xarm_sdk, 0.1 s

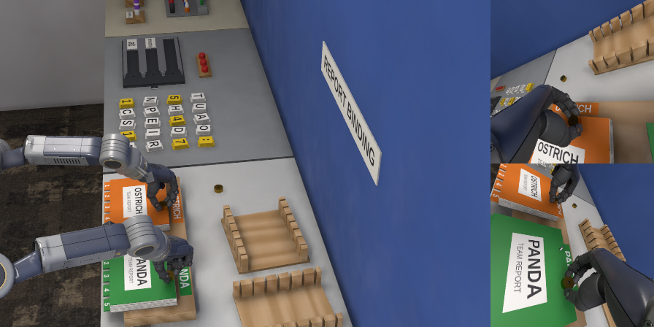R 512 -185 931, 0 -1 -100, 56 83 -1, 14, tips 13 33 123, 25 64 125, 5 61 124, -10 40 61, -21 40 55. L 509 75 931, -1 0 -100, -83 -56 1, 15, tips 17 -32 124, 24 -61 124, 6 -64 125, -10 -40 59, -21 -40 54. Base. Camera 521 -1451 2135, 11 81 -58, 99 -14 0
right.set_servo_cartesian([511.9, -185.4, 931.1, -179.6, 0.3, 145.8])
right.set_gripper_position(127)
right.move_thumb(12.8, 33.0, 123.3)
right.move_index(24.8, 64.0, 125.1)
right.move_middle(5.4, 60.6, 124.2)
right.move_ring(-10.0, 39.8, 61.2)
right.move_little(-21.3, 39.6, 55.3)
left.set_servo_cartesian([509.3, 75.3, 931.1, 179.6, 0.1, -55.8])
left.set_gripper_position(134)
left.move_thumb(17.5, -32.1, 123.8)
left.move_index(23.9, -60.6, 124.3)
left.move_middle(6.2, -63.9, 124.5)
left.move_ring(-9.6, -40.1, 59.0)
left.move_little(-21.1, -40.3, 53.6)
base.move(0.0, 0.0, 0.0)

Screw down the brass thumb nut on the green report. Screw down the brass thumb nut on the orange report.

right.set_servo_cartesian([511.4, -183.2, 931.4, -179.7, 0.7, 122.8])
right.set_gripper_position(2)
right.move_thumb(18.9, 52.0, 117.3)
right.move_index(21.8, 54.0, 122.1)
right.move_middle(5.5, 53.6, 121.2)
right.move_ring(-10.0, 40.8, 58.2)
right.move_little(-21.1, 40.6, 54.1)
left.set_servo_cartesian([510.3, 77.9, 931.6, 179.8, -0.3, -77.8])
left.set_gripper_position(7)
left.move_thumb(14.5, -47.1, 118.8)
left.move_index(22.9, -55.6, 122.3)
left.move_middle(6.2, -56.9, 121.5)
left.move_ring(-9.7, -41.0, 57.5)
left.move_little(-20.8, -40.4, 52.2)
base.move(0.0, 0.1, 0.0)
